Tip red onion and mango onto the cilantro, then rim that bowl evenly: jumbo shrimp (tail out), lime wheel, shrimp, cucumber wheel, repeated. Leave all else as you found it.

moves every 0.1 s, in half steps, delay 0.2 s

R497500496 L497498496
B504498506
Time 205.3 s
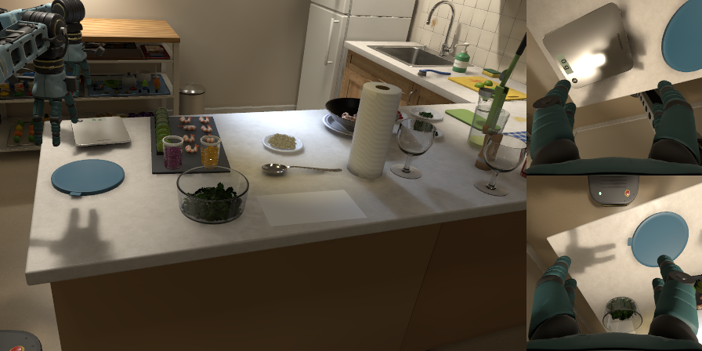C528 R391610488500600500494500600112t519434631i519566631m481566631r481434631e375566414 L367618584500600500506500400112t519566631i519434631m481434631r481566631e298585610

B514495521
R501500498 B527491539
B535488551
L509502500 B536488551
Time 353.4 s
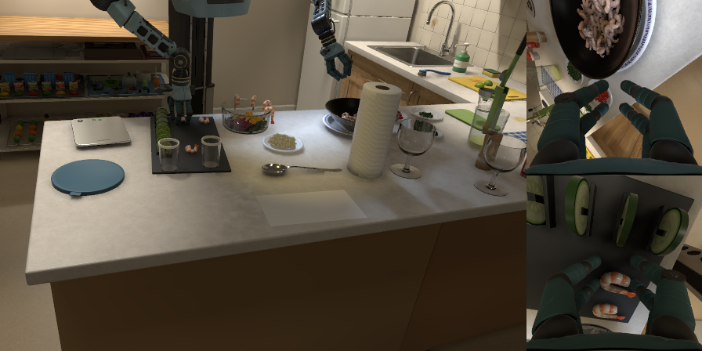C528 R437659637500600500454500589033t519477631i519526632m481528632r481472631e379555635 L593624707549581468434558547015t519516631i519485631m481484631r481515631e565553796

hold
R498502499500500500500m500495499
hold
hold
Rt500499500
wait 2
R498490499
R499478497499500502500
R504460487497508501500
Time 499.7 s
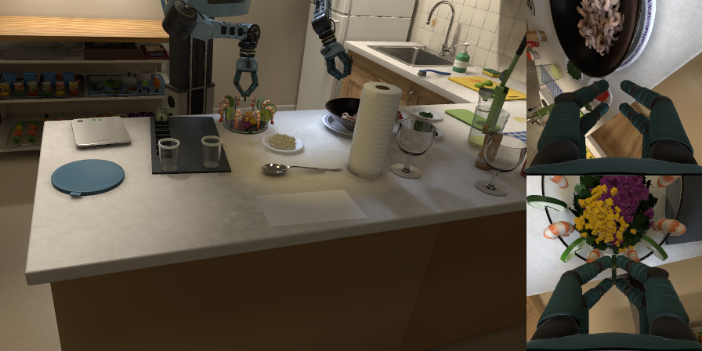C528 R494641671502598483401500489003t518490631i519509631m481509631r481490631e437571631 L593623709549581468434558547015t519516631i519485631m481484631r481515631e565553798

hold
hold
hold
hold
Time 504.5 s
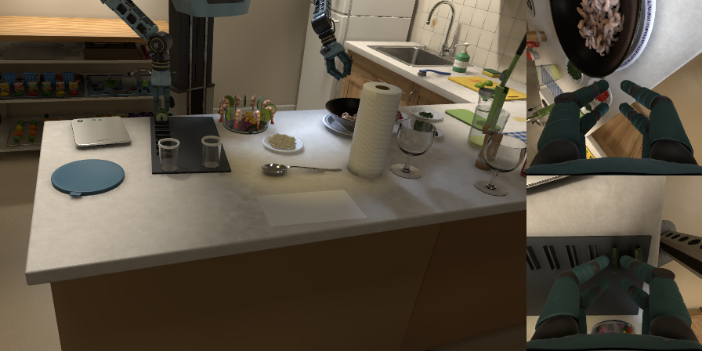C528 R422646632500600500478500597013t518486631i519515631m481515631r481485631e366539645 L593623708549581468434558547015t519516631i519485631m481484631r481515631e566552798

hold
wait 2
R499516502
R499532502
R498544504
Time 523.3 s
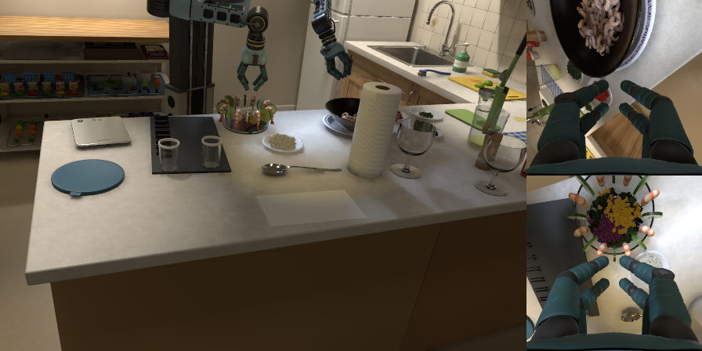C528 R499615623498599516599500510013t518485631i519515631m481515631r481485631e424554623 L593623708549581468434558547015t519516631i519485631m481484631r481515631e565553798

hold
hold
R477490506t500487500i500512500m500513500r500488500
R453482510t500476500i500523500m500523500r500477500
R412482516t500479500
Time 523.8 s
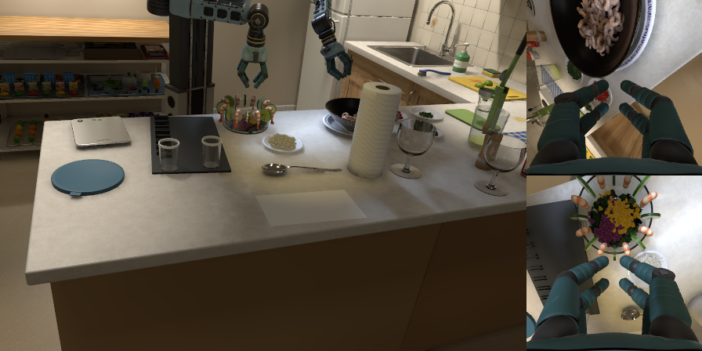C528 R499614623498599517599501510014t518485631i519515631m481515631r481484631e424553622 L593623708549581468434558547015t519516631i519485631m481484631r481515631e565552798

R379490523
R357502527i500506500
R352512529r500498500
R373524526
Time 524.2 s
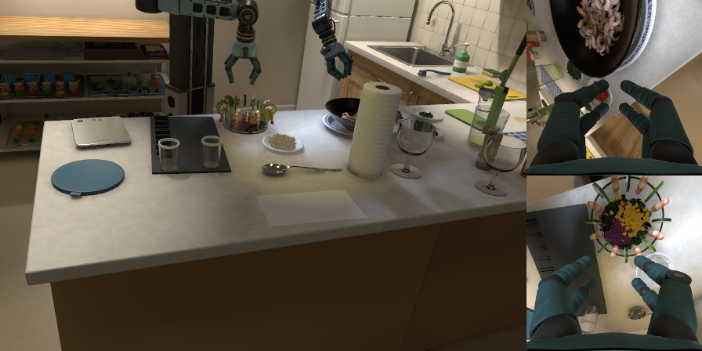C528 R485612626498599516599500510058t518462631i519536631m481536631r481463631e406551623 L593623708549581468434558547015t519516631i519485631m481484631r481515631e565552798

R403530521
R442524514
R472514506
hold
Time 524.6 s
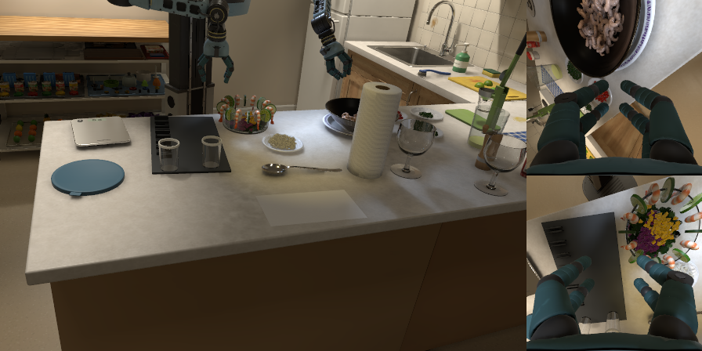C528 R465615630498599516599500510060t518462631i519538631m481537631r481462631e390549628 L593623708549581468434558547015t519516631i519485631m481484631r481515631e565553798

hold
hold
hold
hold
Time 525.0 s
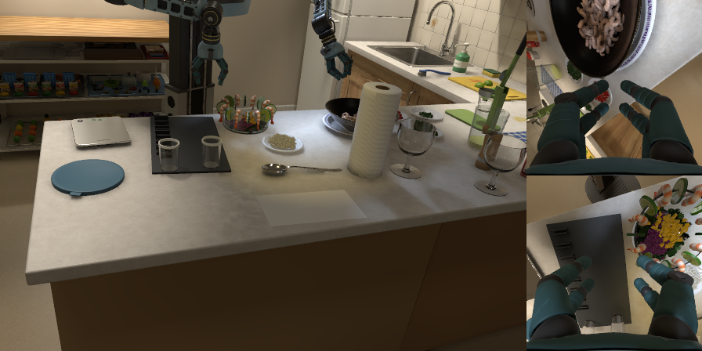C528 R463617630498599517599501510060t518462631i519538631m481537631r481462631e389549628 L593623708549581468434558547015t519516631i519485631m481484631r481515631e566553798

hold
hold
hold
hold
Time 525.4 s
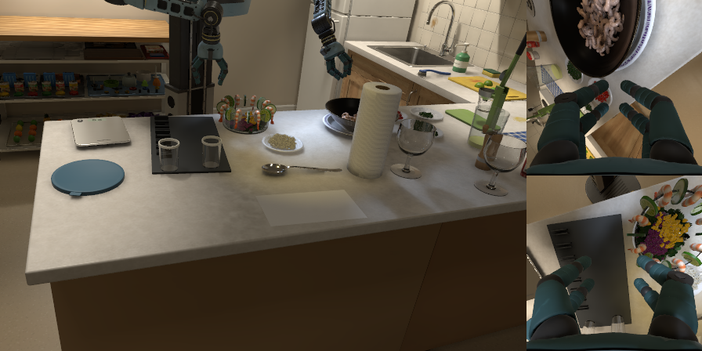C528 R463616630498599517599501511060t518462631i519538631m481537631r481462631e389549628 L593623708549581468434558547015t519516631i519485631m481484631r481515631e565553798

hold
hold
hold
hold
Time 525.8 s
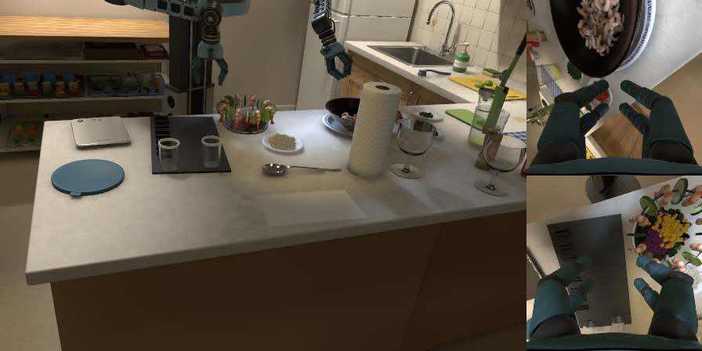C528 R463616630498599517599501511060t518462631i519538631m481537631r481462631e389549628 L593623708549581468434558547015t519516631i519485631m481484631r481515631e566553798

done
